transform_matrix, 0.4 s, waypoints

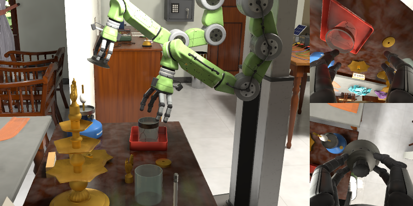R 580 -260 301, 37 -4 -93, 3 -100 6, 57, tips 19 -37 146, 18 36 146, -18 37 146, -18 -37 146. L 435 132 153, 33 6 -94, -23 97 -2, 108, tips 18 62 147, 18 -62 147, -18 -61 147, -18 62 147. Base. Camera 813 1455 633, -26 -92 -30, -96 27 1
right matrix: 0.929 0.033 0.369 0.580 0.053 -0.998 -0.043 -0.260 0.367 0.060 -0.928 0.301; gripper: 0.057; thumb: 0.019 -0.037 0.146; index: 0.018 0.036 0.146; middle: -0.018 0.037 0.146; ring: -0.018 -0.037 0.146
left matrix: -0.916 -0.234 0.327 0.435 -0.226 0.972 0.061 0.132 -0.332 -0.018 -0.943 0.153; gripper: 0.108; thumb: 0.018 0.062 0.147; index: 0.018 -0.062 0.147; middle: -0.018 -0.061 0.147; ring: -0.018 0.062 0.147
base: 0.000 0.000 0.000

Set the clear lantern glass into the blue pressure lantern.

right matrix: 0.929 0.033 0.369 0.580 0.053 -0.998 -0.043 -0.260 0.367 0.060 -0.928 0.302; gripper: 0.042; thumb: 0.019 -0.009 0.138; index: 0.021 -0.003 0.133; middle: -0.015 -0.002 0.133; ring: -0.015 0.002 0.133
left matrix: -0.698 -0.656 0.287 0.480 -0.620 0.754 0.215 0.278 -0.358 -0.028 -0.933 0.156; middle: -0.018 -0.062 0.147
